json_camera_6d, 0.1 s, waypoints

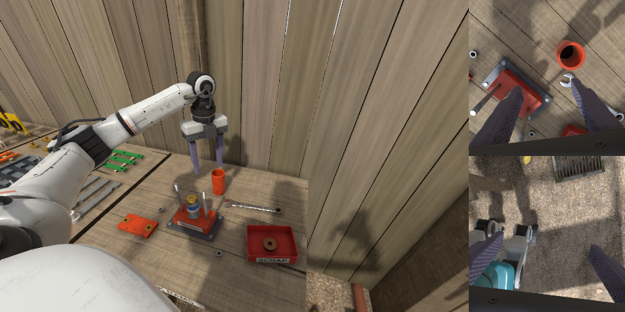R 354 200 35, 0 83 56, 77 36 -53, 128. L -86 33 626, 0 84 55, 84 -29 45, 72. Base. Camera 547, 0 -83 -56
{"right": {"position": [0.354, 0.200, 0.035], "rotation": [0.637, -0.432, 0.638, 0.770, 0.357, -0.528], "gripper": 0.128}, "left": {"position": [-0.086, 0.033, 0.626], "rotation": [-0.536, -0.462, 0.706, 0.844, -0.293, 0.449], "gripper": 0.072}, "base": [0.000, 0.000, 0.000]}

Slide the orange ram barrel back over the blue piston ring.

{"right": {"position": [0.354, 0.201, 0.035], "rotation": [0.638, -0.431, 0.638, 0.770, 0.357, -0.528], "gripper": 0.128}, "left": {"position": [-0.066, 0.032, 0.680], "rotation": [-0.907, -0.237, 0.349, 0.422, -0.507, 0.752], "gripper": 0.072}, "base": [0.000, 0.000, 0.000]}
